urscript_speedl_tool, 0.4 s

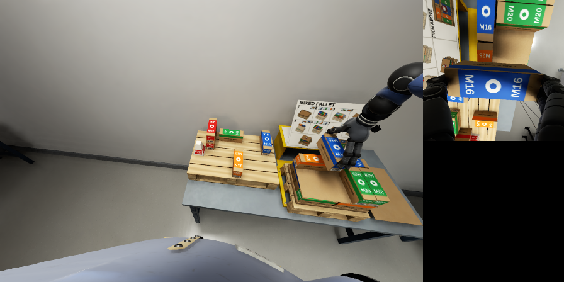R 601 582 439, -1 100 1, -12 1 -99, 152, tips 0 -99 172, 15 97 173, -15 98 173. Base. Camera 995, 0 76 64, 100 1 0

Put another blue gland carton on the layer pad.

speedl(in_tool([0.165, 0.166, 0.037, -0.01, 0.01, 0.02]), a=5)
rq_move(0)
set_thumb([0.000, 0.000, 0.000])
set_index([0.000, 0.000, 0.000])
set_middle([0.000, 0.000, 0.000])
set_base([0.000, 0.000, 0.000])
